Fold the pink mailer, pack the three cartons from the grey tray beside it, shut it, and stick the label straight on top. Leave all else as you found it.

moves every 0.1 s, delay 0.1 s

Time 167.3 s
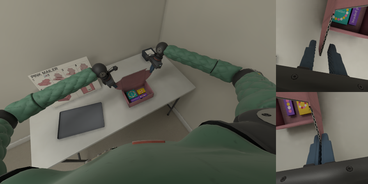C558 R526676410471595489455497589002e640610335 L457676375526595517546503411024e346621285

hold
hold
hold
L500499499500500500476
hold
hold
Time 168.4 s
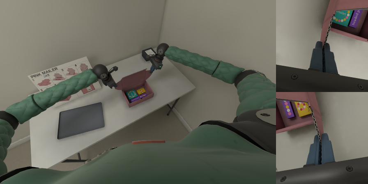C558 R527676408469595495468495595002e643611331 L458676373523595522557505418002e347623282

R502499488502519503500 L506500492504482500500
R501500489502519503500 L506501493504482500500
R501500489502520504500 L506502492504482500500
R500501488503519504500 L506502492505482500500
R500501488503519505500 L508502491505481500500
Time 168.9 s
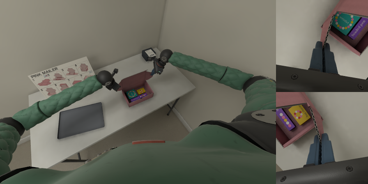C558 R528677402464593511503489599002e650612323 L461677370513593535580511441002e351632278

R500501487503519505500 L509502491506481500500
R499501487504518505500 L509503491507482500500
R499502487504518506500 L509503492507482499500
R498503487503518506500 L509503493507482499500e520520496
R498503487503518507500 L509504494507481499500e522520496
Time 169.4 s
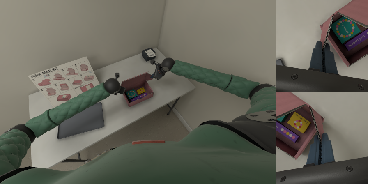C558 R528678397462588530537485592002e655615313 L466678366500588548595515473002e359643274

R497503488503518507500 L509504494507482498500
R496503488503518507500 L509504495507482498500
R496503489502517507500 L509504495507482498500
R495504489502517508500 L509504496508482497500
R495503490502518508500 L509504497508482497500
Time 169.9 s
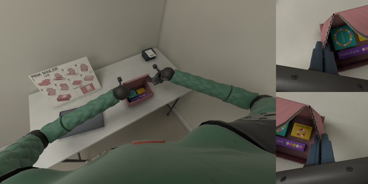C558 R527681391464581546567488573002e655625302 L471681364486581556599512507002e372654269

R494503490502518508500 L509504498508482497500e526518496
R493502491501518508500 L509504498508482496500e527517497
R493502492500517508500 L508503499507483496500e527516496
R494504492502515509500 L508505499508484496500e526515494
R496506491505512510500 L508507497511487498500
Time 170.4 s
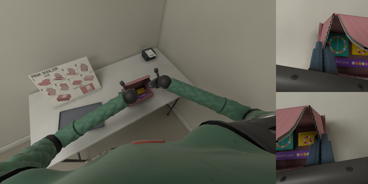C558 R524683388469574559588498548002e648639289 L476683364472575560592502539002e385663266

R498509490509509510500 L507510494514491502500
R501511490514504509500 L505513492516496506500
R502514490517501509500 L503515492517499508500e500502493
R502515491518500509500 L502517492518500509500e499501495
R501516493518500509500 L501518494518500509500e501502496
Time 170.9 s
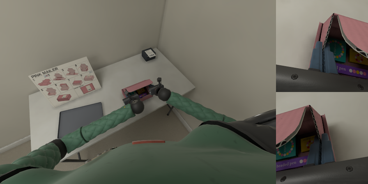C558 R525690384463551578591503541002e644650265 L478690361461552576589498546002e388666261

R501516494517500508500 L501518495518500509500e504503497
R501513495513500506500 L500513496514500507500e504502499
L500507497
L499502499502500501500
R499499500500499500500
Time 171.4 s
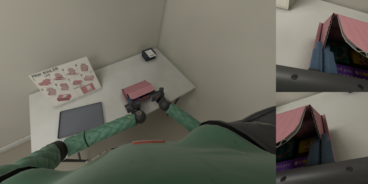C558 R525695383460532586591503542002e633659245 L479695360458533584589497546002e389667261

hold
L499499500
hold
R499498498
hold
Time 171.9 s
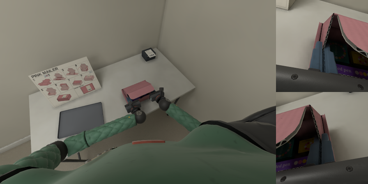C558 R525695383459532585591503542002e633659245 L479695360458533585589497546002e389667260

R499498498
R498498498
hold
R499498498
hold
R499498498500500500526
hold
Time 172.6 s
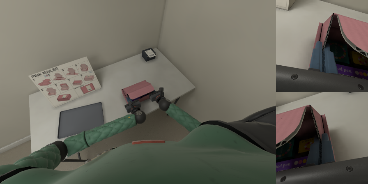C558 R525695383460532586591503542002e632659245 L479695360458533585589497546002e389667260

hold
hold
R501498497
R509493485
R519487476499500499500
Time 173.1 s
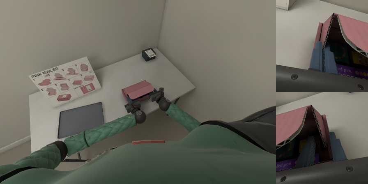C558 R527694380460532586591503542028e634658242 L479695360458532585589497546002e389667260

R529485486495499497500e538471505
R535486504490499494500e547463533
R536488516487499492500e551455554
R533490517485499491500
R525490513484499491500
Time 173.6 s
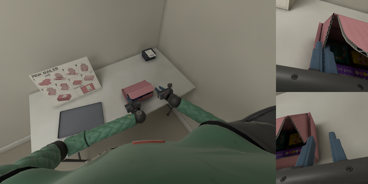C558 R543688382463551577590501543028e657638258 L479695360457532585589497546002e389667261

R517490508483499491500
R506491506483499491500
R497492508483500491500 L499499498
R492493513483500491500
R490495517482500491500
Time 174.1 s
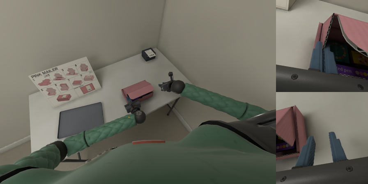C558 R546685387473577557590500543028e663623284 L479695360458532585589498546002e388667260

R488495519482500492500
R487495520482500492500
R487496519483499491500
R487496519483499491500
R486496517483500492500
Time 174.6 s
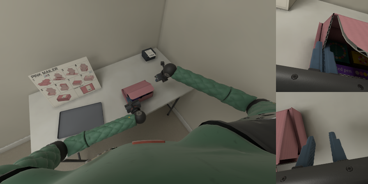C558 R541684397486594530590500544028e649628306 L479695360457532585589498546002e389667259

R483497514483501492500
R477498510483500491500
R470499506482500491500
R464499502483500491500
R457499498483500491500
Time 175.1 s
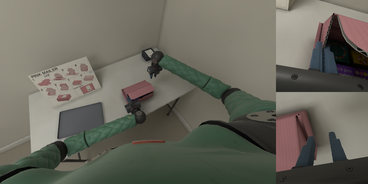C558 R528684403500600498590500544028e626634326 L479695359458532585589498546002e389667259

R454500493484500492500e445502539
R453501487485500493500e455488542
R455503483488500494500e463478543
R458506480490500495500e468476538
R462509478492500496500e470479532
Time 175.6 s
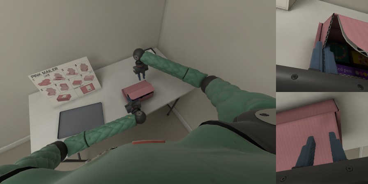C558 R505686396513595473590500544028e606628346 L480695359458532585589498546002e390667259

R462513477493500497500e467492521
R472513482495500498500
R485510488
R499506494
R503504494
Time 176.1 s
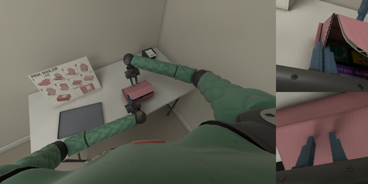C558 R494692389516593466590500544028e597627350 L480695359458532585589498546002e390667259

R502502495
hold
hold
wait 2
L499499499500500500512
hold
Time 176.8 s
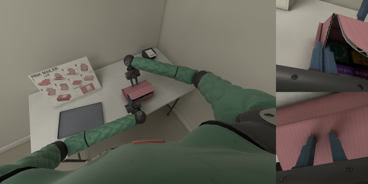C558 R494693388516593466590500544028e597628350 L480695359458532585589498546002e390667259

hold
hold
R500499499 L504495491
L511490477
L520486467499503499500e504504492
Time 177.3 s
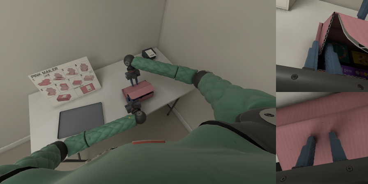C558 R494693388516593466590500544028e597628349 L481694357458532585589498546014e391668257

L528485466498508498500e501501495
L533482474497511497500e502500501
L535480484496510496500e507501506
L535475495496508495500e515503512
L534472503496505495500e521503517
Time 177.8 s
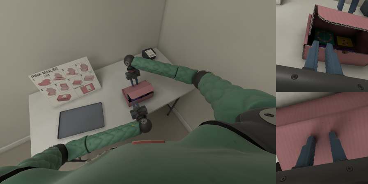C558 R494693388516593466590500544028e597628350 L497685344472539588594495532014e394669258

L525477505497503497500
L512487503
L501497500
hold
hold
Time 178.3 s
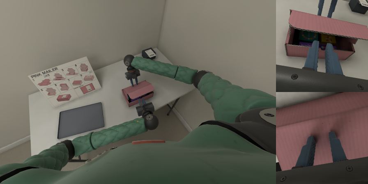C558 R494693388516593466590500544028e597628350 L505678346477543587595493529014e399670261

hold
hold
R500500499
hold
R500500499
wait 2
L504492503498500499500
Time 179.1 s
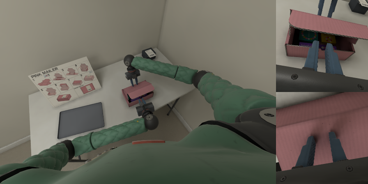C558 R494693388516593466590500544028e597628350 L505678346477543587595493529014e399670261

L508485508497500498500
L510481511497500498500
L509483511497500499500
L503490511498500499500e505497513
L498500510e498496510
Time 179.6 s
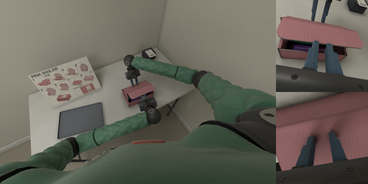C558 R494693388516593466590501544028e597628350 L509672351478548585595492530014e405670266

L496511506501500500500
L498518501
L498521500501501501500
L497521502e496499499
R500500498 L496521505500500500500e496498501
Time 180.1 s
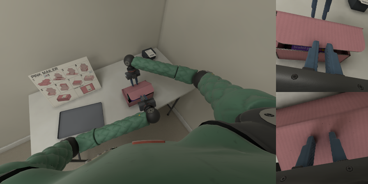C558 R494693388516593466590501544028e597628350 L508681354478547586595492529014e403670265

L495520508499500499500e497499502
L494519510496500497500e497499502
L494517511493500496500
L494512510489500494500
L495508508487500494500
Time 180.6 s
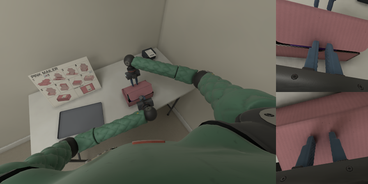C558 R494693388516593466590501544028e597628350 L506690358480557580595490530014e402670264

L496503504491500496500
hold
hold
L499499500
L498499501
R500499498500501500500 L497498505500501499500
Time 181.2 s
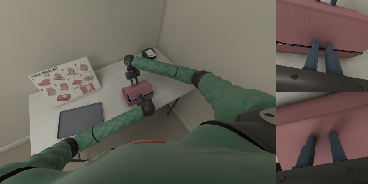C558 R494693388516593466590501544028e597628350 L506691359482564575594489531014e403670264

R501500498 L495498509498501499500e495495509
R502501498500501499500 L494498511496501498500e496494511
R502502498 L494499510495501497500e497496509
R502504497 L497503505493501496500e499498505
R503506496 L499507499490500495500e502500502
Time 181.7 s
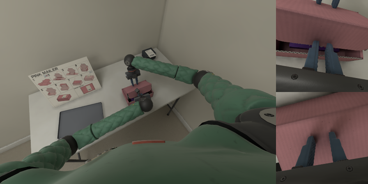C558 R495693388516593466590500543028e598628350 L504691364487570570594487531014e401669267

R502505496 L500509497488500494500e504501501
R502505496 L500510497487500494500e504501502
R501505496 L500508498487500494500
R501505496 L500506498487500494500
R501504497 L500505497487500493500
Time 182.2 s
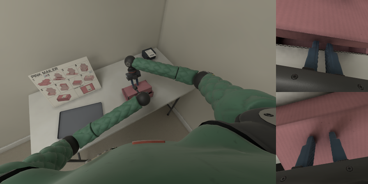C558 R495695387516593466590500543028e598629349 L504696362495586551593485534014e403669266

R501504497 L500505497488500494500
L500503498492500496500
hold
hold
hold
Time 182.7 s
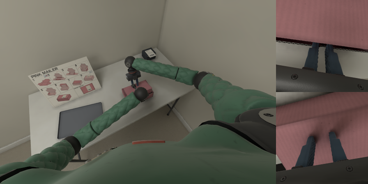C558 R495695387516593466591500542028e598629349 L505698362500591540592484536014e405670266

R502506497505501502500 L498494492503501501512
R503510496511501505500 L496489484507501502500e488498494
R503510496515500507500 L490486479512501503500
R502508497517500507500 L486485479514502504500
R501507498517500508500 L489490485509502503500
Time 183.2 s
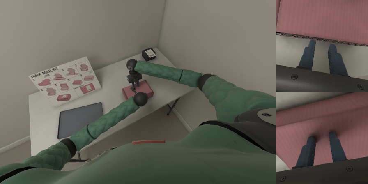C558 R496698387507599484591500542028e606630344 L501693354498585553593482532026e397670260

R500507498516500508500 L495495495504501501500
R501506499510500505500
R501503499
R500492499
R500482499500500499500
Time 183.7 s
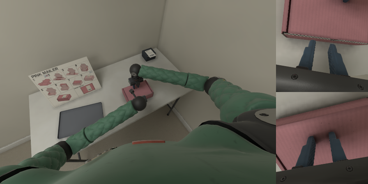C558 R496699387500600500591500542028e612630340 L500692354497583556594482530026e395669259

R499482498 L499498498
hold
R500498498
hold
hold
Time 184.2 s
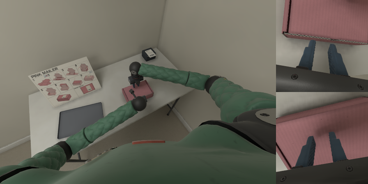C558 R496695386500600500591500542028e613629341 L500692353498583556594482530026e395669259

hold
hold
R499498499
hold
R499498499
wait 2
R520495493504496500496e520490497
R540490487509492499500
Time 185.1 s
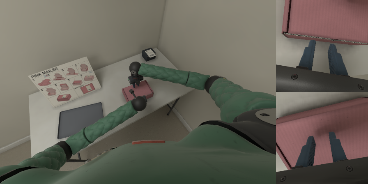C558 R499694386500600502590499544028e616628340 L501692353498583556594482530026e396669259

R553487486512489499500
R552486489512487499500
R550487494513487498500
R544489498513487498500 L498498500499499500500
R541490502513486498500 L496495507493498501500
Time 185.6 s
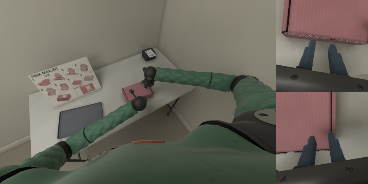C558 R524688382499597525578485561024e642614330 L500692354497583556593483531026e395669260

R539490506513486498500e536471482 L495491513487497502500
R536492508513486498500e532472483 L495487518483496502500
R532494510513487498500e528476483 L496488518483496501500
R529495511513487498500 L496487521483497501500
R525496512514487499500 L496488525483497500500e523490536
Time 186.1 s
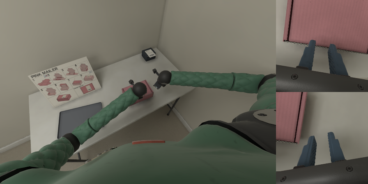C558 R543685387494589546560467572024e659600319 L498687363492595530592495540026e405668273

R519498516514486499500 L496490532484498498500
R513499523513486498500 L497493537485499496500
R507499531513487498500 L499495539487500495500
R504498535514487499500 L501496540490500496500
R501499539514486499500 L499497541493500497500
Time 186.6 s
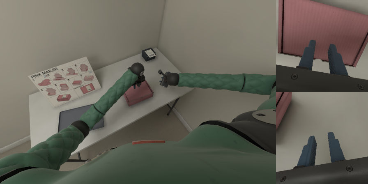C558 R550685400482575563541447575024e664596315 L497684382497600505591500542026e416662290

R498498541514486499500 L496496539495500497500
R495498543514487499500e490506511 L490492536e507481530
R494498544514487498500 L485489533
R493499545513487498500 L489491519
R492500546513486499500 L495495506
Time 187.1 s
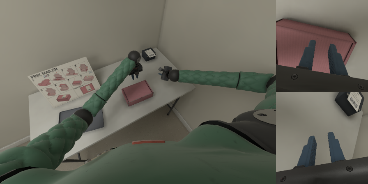C558 R548686423467560573521429567024e660599318 L493681400500600500591500542026e418654301

R493499548514486499500
R493499547514487499500
R494500547514487499500 L500499499
R495502545513487498500
R496504543513487498500
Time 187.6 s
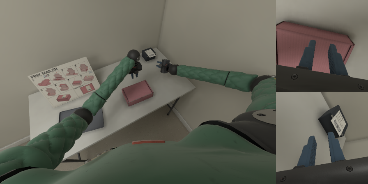C558 R545687449449542575504414551024e650610323 L493681400500600500591500542026e418654301

R496504543513487499500
R497509541513487499500
R497511542513487499500
R497515540513488499500
R496515536512489499500
